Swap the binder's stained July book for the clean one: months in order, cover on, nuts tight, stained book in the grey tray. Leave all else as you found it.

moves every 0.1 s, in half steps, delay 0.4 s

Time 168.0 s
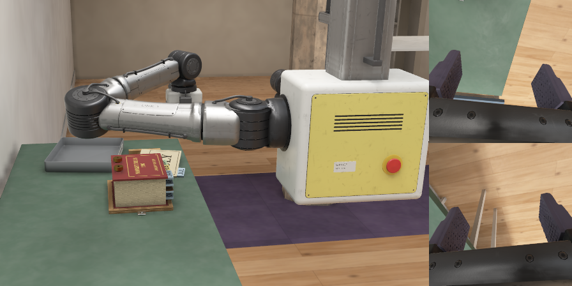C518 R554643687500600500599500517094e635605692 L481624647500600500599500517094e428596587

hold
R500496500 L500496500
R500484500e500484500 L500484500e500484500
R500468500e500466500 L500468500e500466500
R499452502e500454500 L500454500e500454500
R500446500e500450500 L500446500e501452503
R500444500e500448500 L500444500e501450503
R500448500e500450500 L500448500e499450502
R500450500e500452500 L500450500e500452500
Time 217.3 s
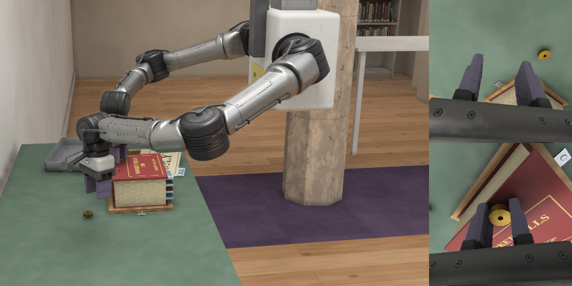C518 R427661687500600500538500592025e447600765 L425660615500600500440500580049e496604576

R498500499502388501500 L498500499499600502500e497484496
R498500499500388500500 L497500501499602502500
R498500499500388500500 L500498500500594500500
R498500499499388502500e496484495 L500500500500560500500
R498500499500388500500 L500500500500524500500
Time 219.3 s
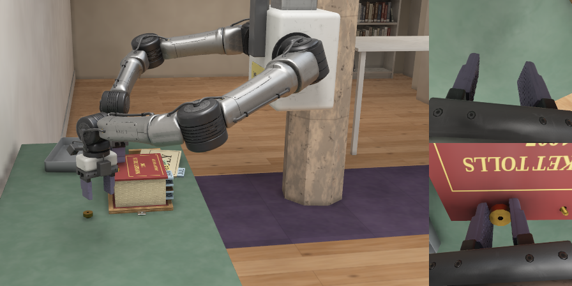C518 R427661687500600500545500411025e444586762 L426660615500600500577500563052e495599575

R500498500500464500500
R500500500500466500500
R502500497500468500510e494452478
R500500500500478500508e491428463
hold
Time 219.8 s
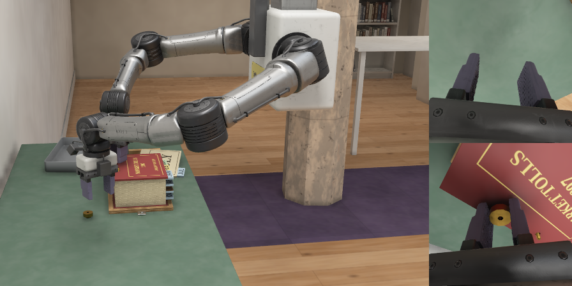C518 R427661687500600500590500456025e443584761 L426660615500600500577500563052e495599575

hold
hold
hold
hold
R500498500500528500500 L507502504
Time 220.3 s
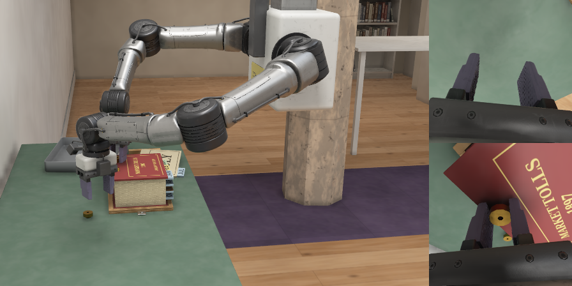C518 R427661687500600500598500478025e442575757 L425660615500600500577500563052e495599575

R500500500500572500500e500498500 L518506508
R500500500500604500500 L540514518499500502500
R500500500500614500500e500498500 L564522529497502505500
R500500500500616500500 L576524533493506512500
R502502501500614500500e500498500 L571520528490512522500
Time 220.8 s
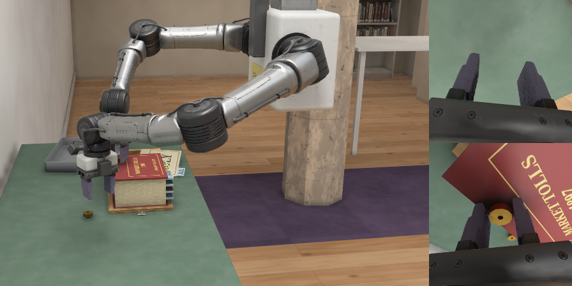C518 R427661687500600500593500464033e442575757 L426660616500600500577500563052e495599575

R500502500500614500500 L556512522486514529500
R500500500500614500500 L543506517484514532500e528502479
R500500500500616500500 L534502517486514533500e522502485
R500500500500616500500 L532500513486516533500
R500500500500614500500e500500500 L533500511484516532500
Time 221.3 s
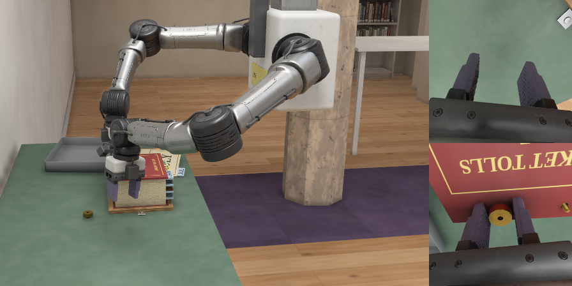C518 R427661687500600500519500402033e442575757 L442665623488599495580513558052e503602569

R500500500500614500500 L533500511483516534500
R500500500500614500500e500500500 L531500515483516534500
R500500500500616500500 L532498516484514532500
R500500500500616500500e501498498 L533498514484514532500e512514500
R500500500500614500500 L533498514485514535500e519522499
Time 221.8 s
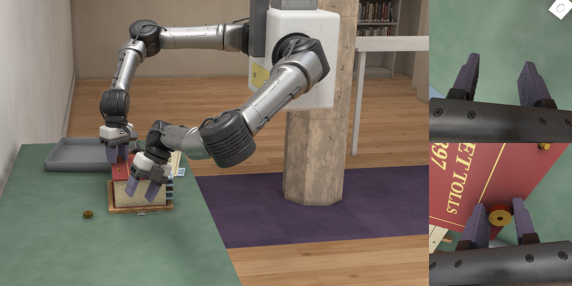C518 R427661687500600500426500433033e442575757 L452666626458589485578544544052e509604564

R498500499500614500500 L532500516485516535500
R500502500500616500500e501500503 L535500519484516532500
R501500503500616500500 L536498527483514534500
R500500500499614502500 L537500537487510536500
R500500500500614500500e500500500 L541502550488508537500
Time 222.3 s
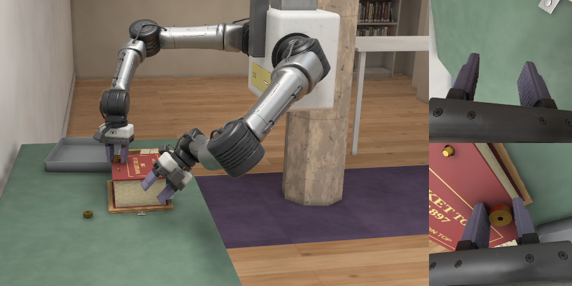C518 R427661687500600500404500529033e442575757 L460665630431570481565572526052e514609563

R502502501498614499500 L543504563487506539500
R500500500498616499500e500498500 L545504575489504540500e503582568
R499500502500616500500 L546504585492502539500e530596578
R500500500500614500500 L543506595493500537500e550606587
R502502501500614500500 L535508602492500535500e557604596
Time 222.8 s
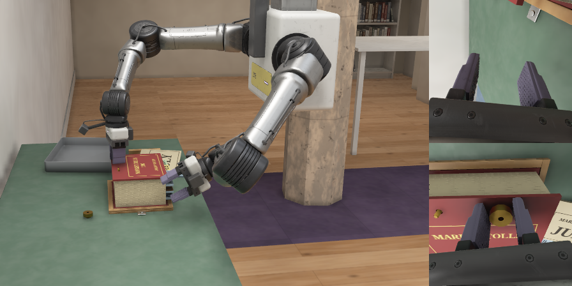C518 R427661687500600500475500597033e442576757 L470665640411542482541591509052e517621568

R500500500500614500500 L517506610493500528500e554592601
R499498502500610500500 L495504612496500519500e549576605
R498500499499584502500 L476502608499500511500e526556606
R500500500499544502500 L466502607e494534605
R500500500500514500500 L460500601e474518600
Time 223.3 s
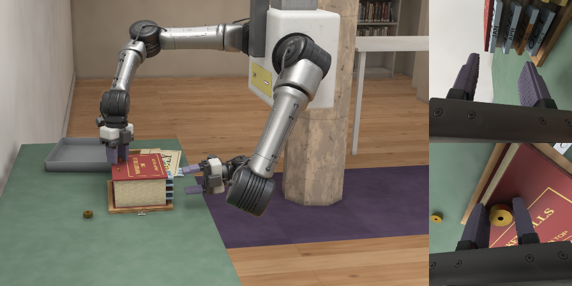C518 R427661687500600500563500578033e442576757 L480667661403513481512599502052e525645589

R498498499500502500467 L461500595e471508594
R498500499 L470502575
L481502551
L490502526
L495500509
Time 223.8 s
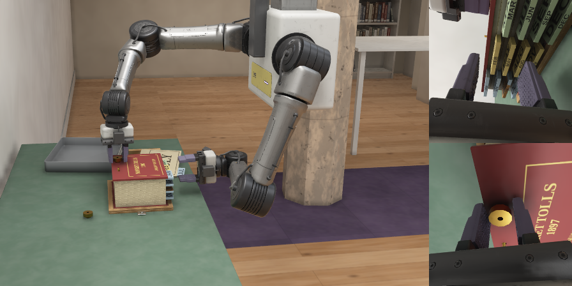C518 R427661687499600500596500529033e442576757 L474668691402503481503600501052e528658617

hold
hold
hold
hold
R500500500500454500500
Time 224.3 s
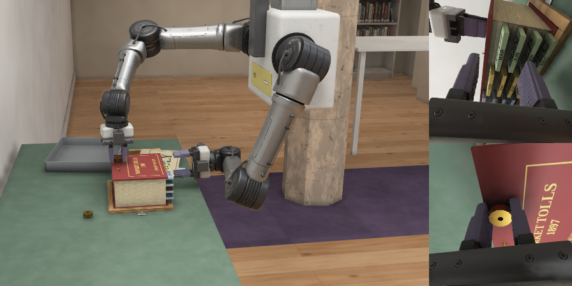C518 R427661687499600500596501529026e442576757 L470668701402503481503600501052e525659629

R500500500500408500500
R500500500500386500500e499500497
R500500500500386500500
R500500500500386500500
R500500500502386501500e500498500
R500500500502386501500
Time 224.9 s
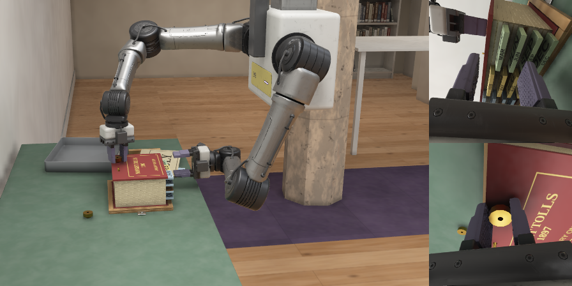C518 R427661687499600500582501557026e442576758 L470668701402503481503600501052e525659629

R500500500502384501500e499494493
R500500500503384499500
R500500500503384499500
R500500500502386501500e499500497
R500500500502386501500
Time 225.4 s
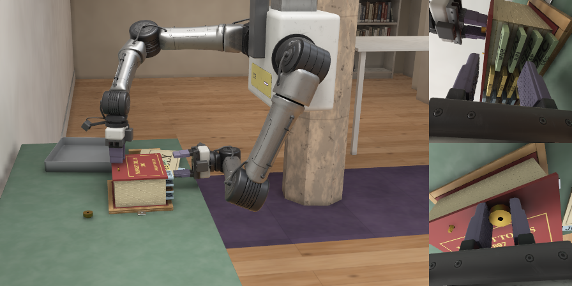C518 R427661687499600500494500600026e442576758 L470668701402503481503600501052e525660628

R500500500502386501500e499498497
R500500500502384501500 Le498496499
R500500500502384501500
R500500500502386501500
R500500500500384500500e500498500
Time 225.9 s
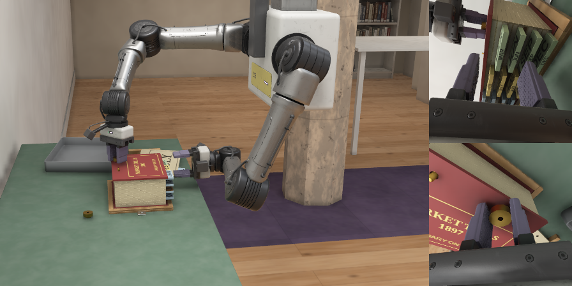C518 R427661687500600500411500546026e442575757 L470668701402503481503600501052e525659629

R500500500500384500500
R500500500500386500500e500494500
R500500500500386500500
R500500500500384500500
R498500499500384500500e501498503
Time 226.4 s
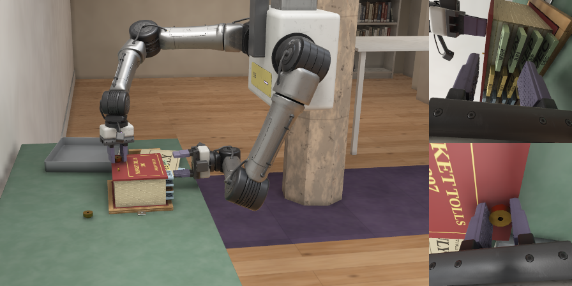C518 R427661687500600500415500448026e442575757 L470668701402503481503600501052e525659628

R498500499500386500500
R498500499500386500500e500494500
R500498500500386500500
R500498500500384500500e500498500
R498498499500384500500
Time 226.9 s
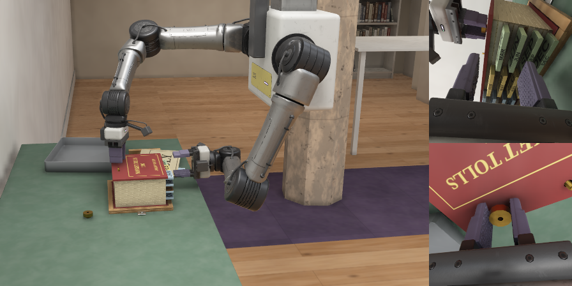C518 R427661687500600500501500400026e442575757 L470668701402503481503600501052e525659628

R498498499500392500510e500496500
R498498499499432502507
R500500500499472502500
hold
R500500500500508500500
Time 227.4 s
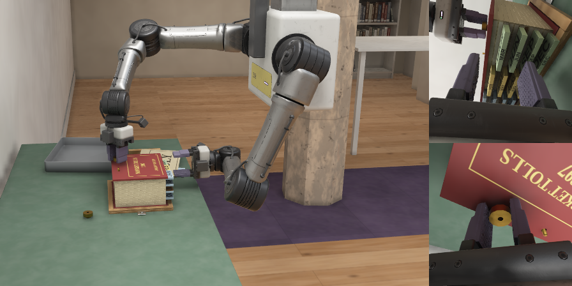C518 R427661687500600500580500440026e442575757 L470668701402503481503600501052e525659628

R500500500501546498500
R500500500500588500500e500498500
R500500500500610500500
R500500500500614500500e500496500
R500500500500616500500 Le502492501
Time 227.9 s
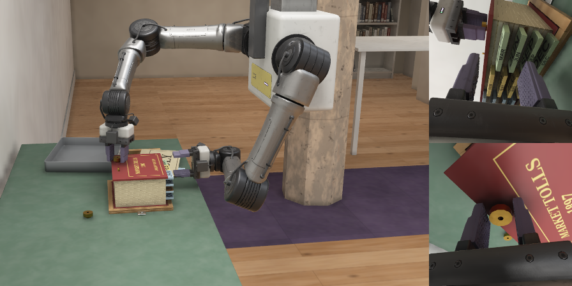C518 R427661687499600500597501476033e442575757 L470668701402503481503600501052e525660628

R500500500500616500500
R500500500500614500500
R500502500500614500500
R500498500500614500500e500498500
R500500500498616499500
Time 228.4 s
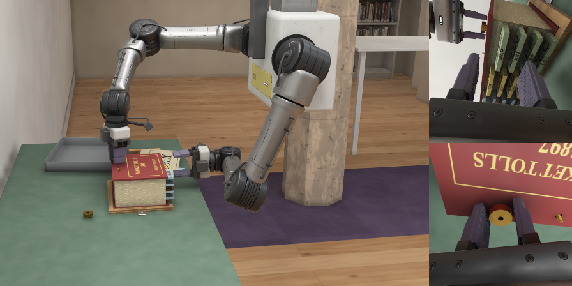C518 R427661687500600500550500413033e442574757 L470668701402503481503600501052e525660628

R500500500499614502500e500496500
R500502500500614500500
R500500500500616500500e500500500
R500500500500616500500
R500500500500614500500e500498500
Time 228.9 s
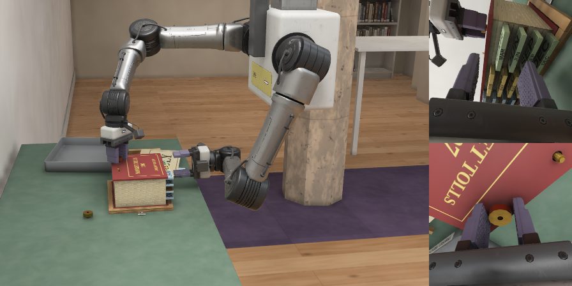C518 R427661687500600500443500418033e442575757 L470668701402503481503600501052e525659629

R500500500498614499500
R500500500500616500500e500500500
R500500500500616500500
R500500500500614500500e500500500
R500500500500614500500
